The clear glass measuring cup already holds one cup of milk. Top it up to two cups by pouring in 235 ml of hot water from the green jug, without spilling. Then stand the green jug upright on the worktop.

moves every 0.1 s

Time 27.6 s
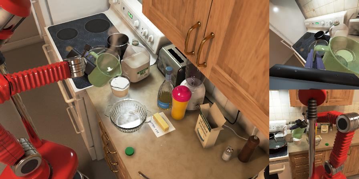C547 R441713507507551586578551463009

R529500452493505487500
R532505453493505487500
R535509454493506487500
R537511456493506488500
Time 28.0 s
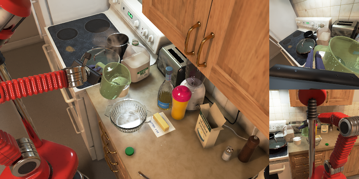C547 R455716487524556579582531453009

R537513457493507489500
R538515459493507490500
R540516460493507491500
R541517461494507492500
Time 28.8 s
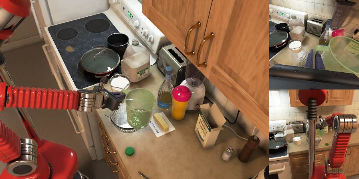C547 R490730454551560562575504434009

R543519467497508497500
R544519468498508498500
R544519469498508498500
R544519470499508499500
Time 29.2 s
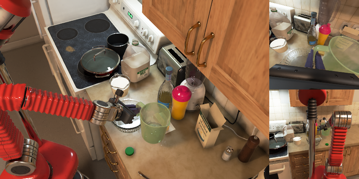C547 R508739441559560554567501426009

R544521471499507499500
R544523473500507499500
R543526475500507499500
R540529477499506499500
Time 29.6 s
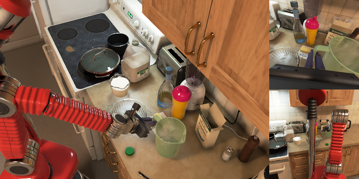C547 R527749430564559549561501420009

R532530482
R522529488500502500500
R512523493
R505516497499501500500
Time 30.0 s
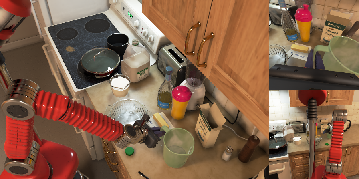C547 R535761426565559548559501419009

R502507499
hold
hold
R500499500500500499531
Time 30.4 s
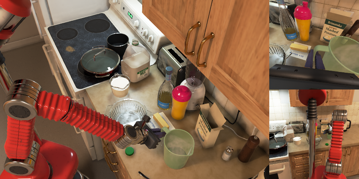C547 R536762426565560547559500419009

hold
hold
hold
hold
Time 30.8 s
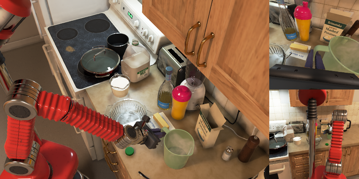C547 R536762426565559547558500419009

hold
hold
hold
hold
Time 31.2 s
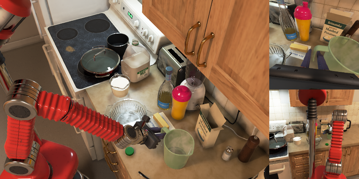C547 R536762426565559547559500419029

hold
hold
hold
R499499499
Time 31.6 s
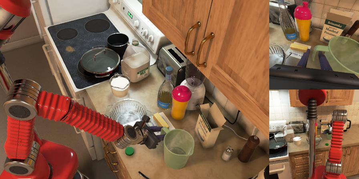C547 R536762426565559547559500419040

R497497498
R493493496
R488488492
R484484488
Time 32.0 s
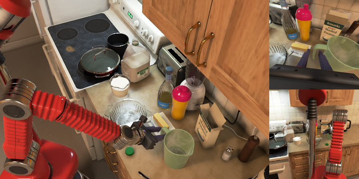C547 R532759423566559547558500419040

R478479484
R474475482
R472473480
R472474480
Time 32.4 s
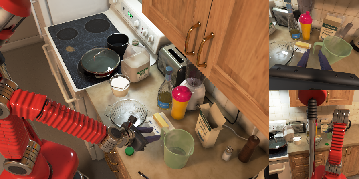C547 R521749415566559547558500419040

R476478484
R481482487
R487487490
R492491494
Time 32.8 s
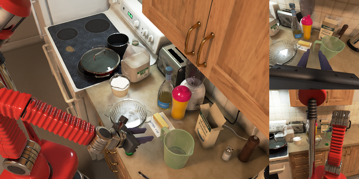C547 R513742410566559547558500419040

R496496497
hold
hold
hold
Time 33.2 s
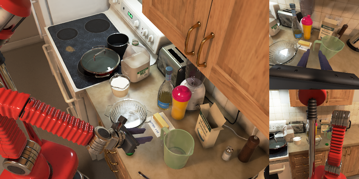C547 R513742409565559547559500419040

hold
hold
hold
hold
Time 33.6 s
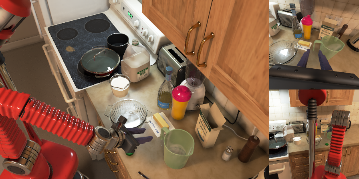C547 R513742409565559547559500419040

hold
hold
hold
hold
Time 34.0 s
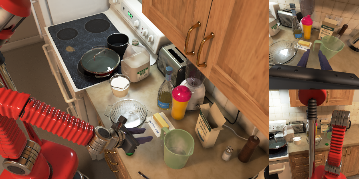C547 R513742409565559547559500419040

hold
hold
hold
hold
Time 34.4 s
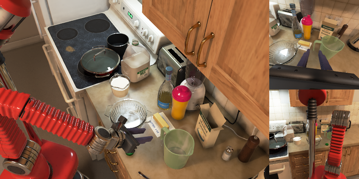C547 R513742409565559547559500419040

hold
hold
hold
hold
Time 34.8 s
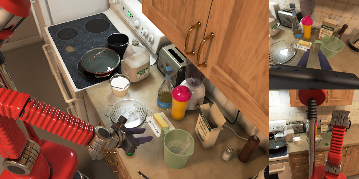C547 R513742409565559547559500419040

done
